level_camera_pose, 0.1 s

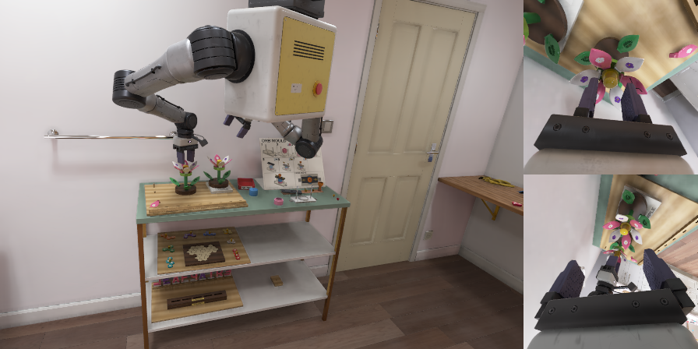R -108 256 1381, -46 88 5, 66 38 -65, 94. L -304 390 1279, 0 100 0, -64 0 -77, 39. Base. Camera 1280, 3 32 95, 100 -8 0
R473564595454588505566538435094 L424597570500600500436500423039 B500500500

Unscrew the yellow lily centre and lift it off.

L424598570500600500436500424039
